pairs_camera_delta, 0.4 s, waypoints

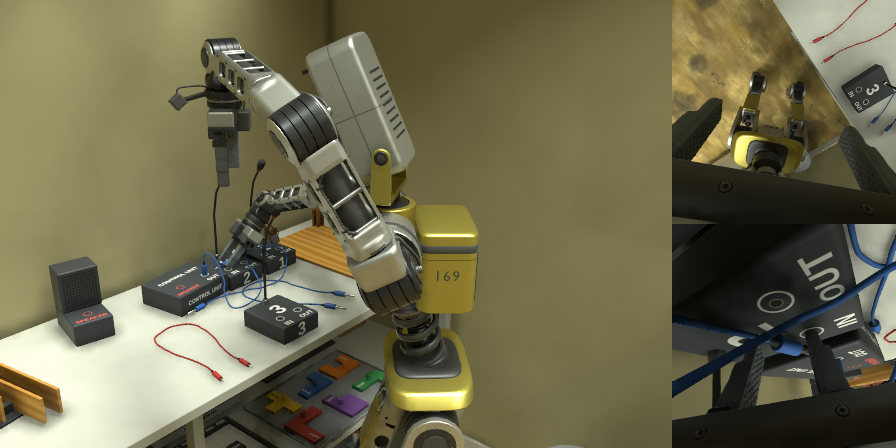R -321 107 2045, -58 81 -5, 50 31 -81, 40. L -200 -100 1299, 0 93 36, 2 -36 93, 110. Base. Camera 1688, 0 -94 -35

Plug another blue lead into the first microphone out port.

R: position x=+0 y=+0 z=+0 rotation rx=+0.0 ry=+0.1 rz=+0.0 grip=-40 | L: position x=+0 y=+0 z=+1 | base forward=+0 left=+0 turn_left=+0.0
